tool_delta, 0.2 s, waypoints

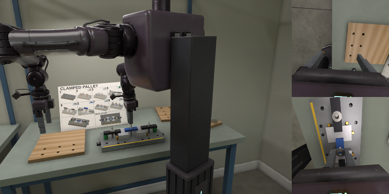R -94 408 997, 1 100 1, -27 0 96, 26. L -439 331 778, 0 100 0, -25 0 97, 102. Base. Camera 525, -1 27 96, 100 2 0

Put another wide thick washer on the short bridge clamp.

R499500504500501499474 L499501499500500500500 B500500500
